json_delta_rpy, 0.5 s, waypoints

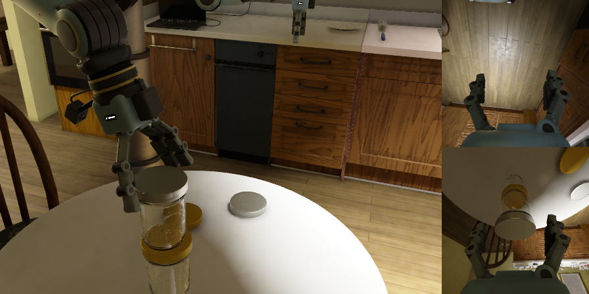R 368 -741 199, 34 -6 -94, 17 98 0, 104. L 501 241 187, 0 0 -100, 0 100 0, 104. Camera 560 -1206 527, -19 86 -47, 98 22 1

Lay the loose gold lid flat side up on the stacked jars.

{"right": {"position": {"x": -1.1, "y": 78.3, "z": 40.3}, "rotation": {"roll": -0.9, "pitch": 12.6, "yaw": 0.0}}, "left": {"position": {"x": 0.1, "y": 0.1, "z": 0.1}}}
